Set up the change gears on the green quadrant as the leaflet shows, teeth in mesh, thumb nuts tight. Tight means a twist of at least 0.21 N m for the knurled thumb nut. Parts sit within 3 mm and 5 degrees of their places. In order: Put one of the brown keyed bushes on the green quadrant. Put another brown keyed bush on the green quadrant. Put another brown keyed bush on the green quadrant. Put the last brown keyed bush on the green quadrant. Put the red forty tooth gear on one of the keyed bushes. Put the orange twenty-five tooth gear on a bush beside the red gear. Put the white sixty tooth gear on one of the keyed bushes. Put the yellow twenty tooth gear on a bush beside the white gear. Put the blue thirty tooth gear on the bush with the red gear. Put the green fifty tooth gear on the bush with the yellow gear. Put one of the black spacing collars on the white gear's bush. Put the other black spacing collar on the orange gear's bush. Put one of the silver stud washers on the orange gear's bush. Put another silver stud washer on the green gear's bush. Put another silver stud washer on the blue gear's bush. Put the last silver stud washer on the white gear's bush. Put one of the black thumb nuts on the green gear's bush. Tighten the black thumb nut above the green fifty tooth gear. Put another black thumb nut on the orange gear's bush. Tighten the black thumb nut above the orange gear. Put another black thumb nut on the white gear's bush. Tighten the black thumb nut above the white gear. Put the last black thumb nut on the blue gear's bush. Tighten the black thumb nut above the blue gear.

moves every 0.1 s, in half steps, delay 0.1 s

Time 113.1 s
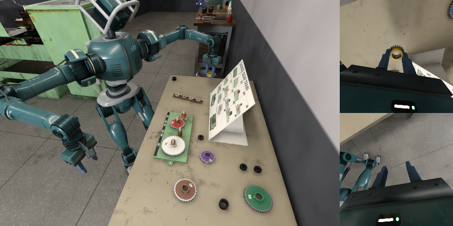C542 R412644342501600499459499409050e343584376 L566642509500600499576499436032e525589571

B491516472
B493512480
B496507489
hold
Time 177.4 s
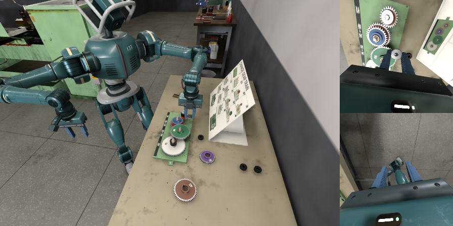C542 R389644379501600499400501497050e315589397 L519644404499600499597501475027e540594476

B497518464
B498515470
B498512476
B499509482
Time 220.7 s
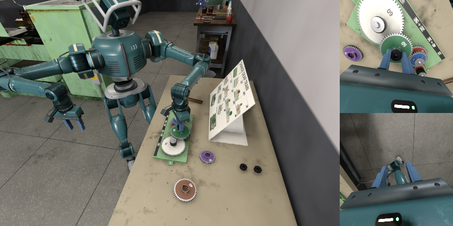C542 R382644388500600499400500509050e312589415 L508652394498600499488501599028e540598462

L498500501500620500500
L498500501500620500500
L497500500500620500500
L497500500499618498500
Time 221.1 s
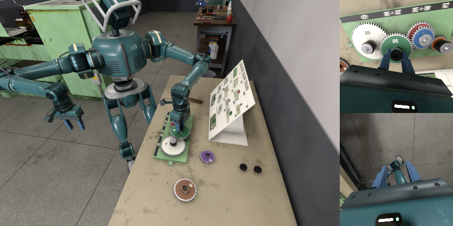C542 R382644389500600499400500509050e312589415 L508652394499600499570501572028e540598462

L497500500497618500500
L496500498500618500500
L496500498500618500500
L496500498498618501500
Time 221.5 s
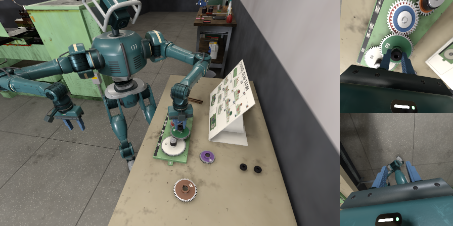C542 R383644389500600499400500509050e312589415 L508652394499600499600501491028e540597462

L494498500498616501500
L493498498500616500500
L493498498500618500500
L492498499498618501500
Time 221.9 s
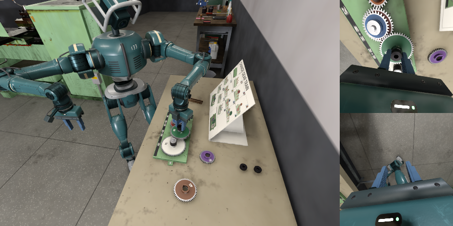C542 R383644388500600499400500509050e312589415 L508652394499600499557500418028e540596462

L493498501498618501500
L493498501498620501500
L493498501500620500500
L491498502500618500500
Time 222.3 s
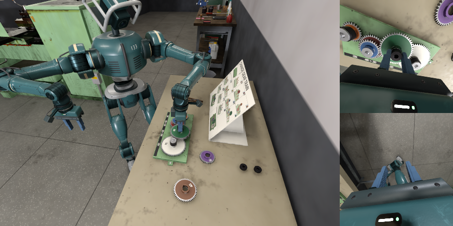C542 R383644388500600499400500509050e312589415 L508652393499600499471499404028e540596462

L491498502500618500500
L493498504500618500500
L493498504501618502500
L493498504501618502500
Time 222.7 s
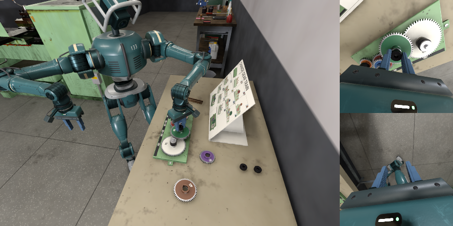C542 R383644388500600499400500509050e312589415 L508652393499600498408499462028e540596462

L494498505500610500500e501492502
L495498504500568500500e501492502
hold
L495498504503504500500
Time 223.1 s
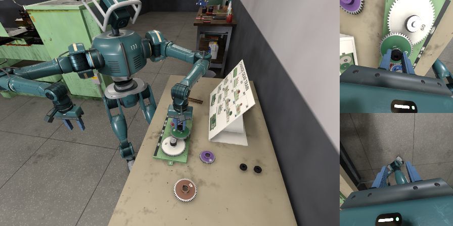C542 R382644388500600499400500509050e312588415 L508652393499600498403499523028e540595462

hold
hold
L495498504501452502510
L495498504501402502508
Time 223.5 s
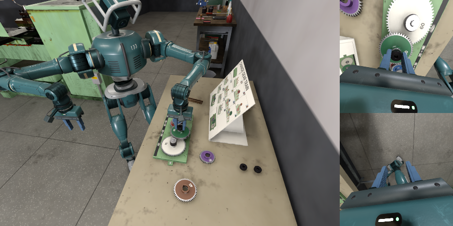C542 R383644388500600499400500509050e312588415 L508652393499600499402499519028e540595462

L495498504501384502500
L500498500501382502500
L502500499501384502500
L500500500501384502500
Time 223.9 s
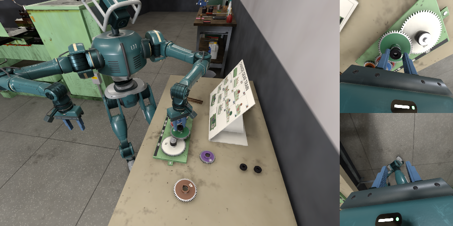C542 R382644388500600499400500509050e312588415 L507651394498600499422498438036e540596462

L500500500501384502500e501496502
L500500500500382500500
L500500500500382500500
L500500500498384501500
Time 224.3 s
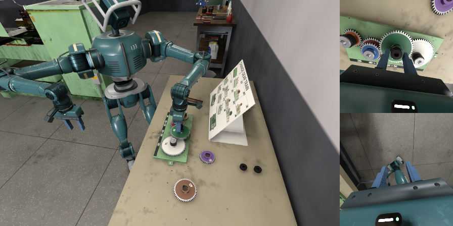C542 R382644389500600499400500509050e312589415 L507652394499600499499499400036e540595462

L500500500500384503500
L500500500501384502500
L500500500501384502500
L500500500500384500500
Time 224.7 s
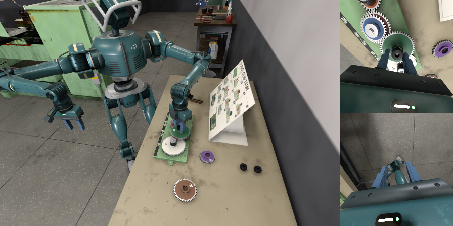C542 R382644389500600499400500509050e312589415 L507651394499600499577500436036e540596462

L501500502500384500500
L500500500500384500500
L500500500501384502500e500496500
L500500500501384502500
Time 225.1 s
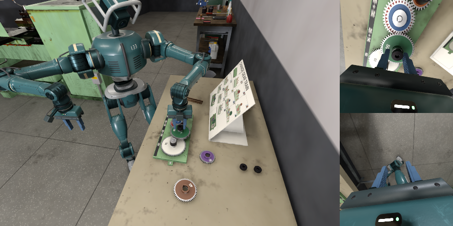C542 R382644389500600499400500509050e312589415 L507652394499600498598501519036e540597462

L502500499500384500500
L500502500500384500500
L500500500501384502500
L500500500500384503500
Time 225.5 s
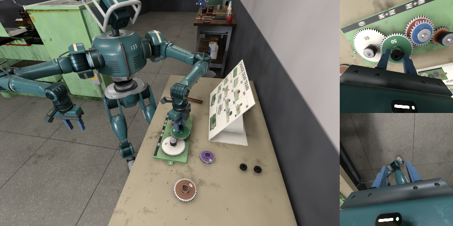C542 R382644389500600499400500509050e312589415 L507652394499600499548501588036e540598462

L498500501500384500500
L498502501500384500500
L498502501501382502500
L501502502501398502464
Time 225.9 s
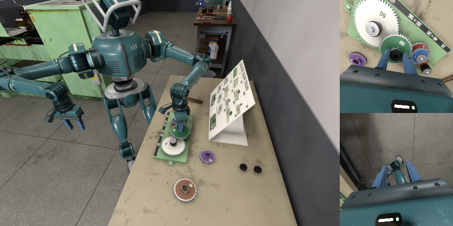C542 R382644389500600499400500509050e312589415 L507652394499600499462501593036e540599462

L500500500500482500500
L497500503500570500500e502488499
L495500504500610500500
L495500504502618499500
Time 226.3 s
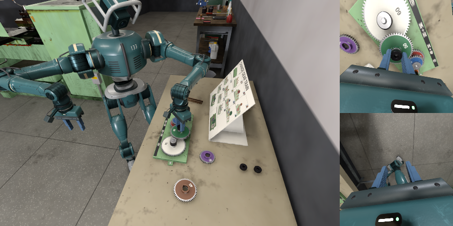C542 R383644388500600499400500509050e312589415 L508652394499600499466501594028e540598462

L495500504500620497500
L495500504500620500500
L497500503500620500500
L497500503500620500500
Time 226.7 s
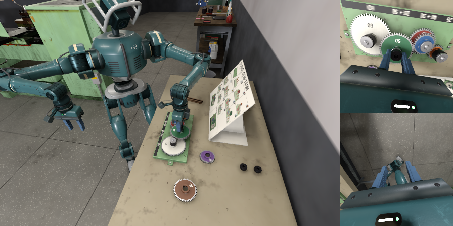C542 R383644388500600499400500509050e312589415 L508652394500600499551501586028e540597462

L497500503500620500500
L496500501500618500500
L496500501499618498500
L496500501499620498500
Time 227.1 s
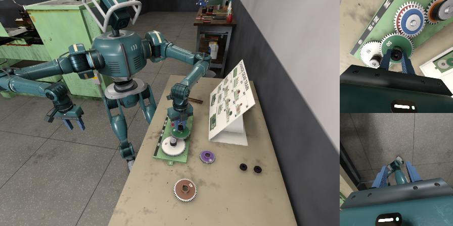C542 R383644388500600499400500509050e312589415 L508652394499600498599501515028e541597463

L494498502502620499500
L494498502502620499500
L494498502499620498500
L493498501499620498500
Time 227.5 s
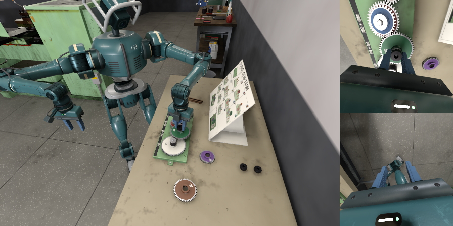C542 R383644388500600499400500509050e312589415 L508652394499600498574500433028e541596463

L493498501500620500500
L491498502500612500500
L493498504500570500500
L495498504500528500500
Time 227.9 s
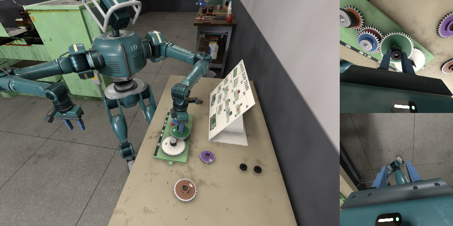C542 R383644388500600499400500509050e312589415 L508652394499600498504498400028e540596462

hold
hold
L495498504500524500500
L495498504500544500500
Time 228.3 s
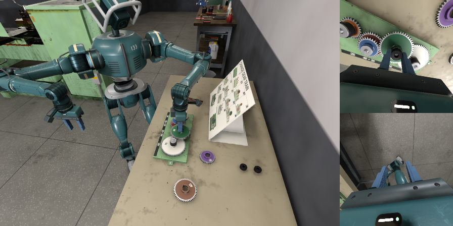C542 R382644388500600499400500509050e312589415 L508652394499600498497498400028e540596462

L495498504500550500500
L497498503502550499500
L500498503502550499500
L501498502500548500500
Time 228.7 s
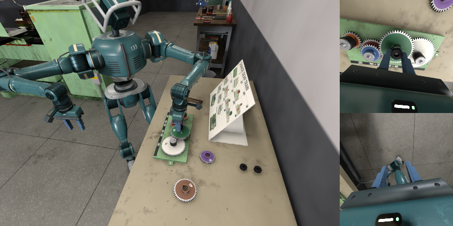C542 R382644389500600499400500509050e312589415 L507652394499600499464498407029e540596462

L500498500500530500500
hold
hold
L500500500
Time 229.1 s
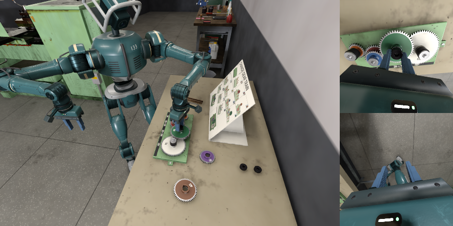C542 R382644389500600499400500509050e312589415 L507652394498600499448498415028e540596462

hold
L500500500499506498500
L500500500499518498500
L500500500498528501500
L500500500498532501500
